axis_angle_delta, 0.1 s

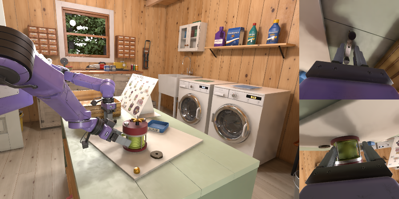R 492 203 51, 66 49 -56, -60 80 0, 79. L 345 446 23, 0 0 -100, -65 76 0, 30. Base. Camera 651 -467 394, -7 97 -23, 100 8 4

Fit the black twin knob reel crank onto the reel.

right position: 0.0 0.0 0.0; gripper: 7.0
left position: 0.0 0.0 -1.1; rotation: -0.11 -0.99 0.04 0.2
base: 0.0 0.0 0.0
